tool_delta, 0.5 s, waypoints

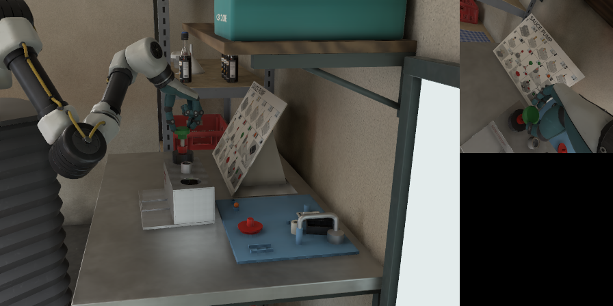R -129 310 1286, 0 100 0, 83 0 56, 38, tips 15 21 125, 24 74 125, 6 74 125, -10 40 65, -21 39 59. Base. Camera 517, 0 29 96, 100 0 0

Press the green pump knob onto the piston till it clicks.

R500500507500500500481t500511498i499495499m500494499r500501498l501501498 B500500500
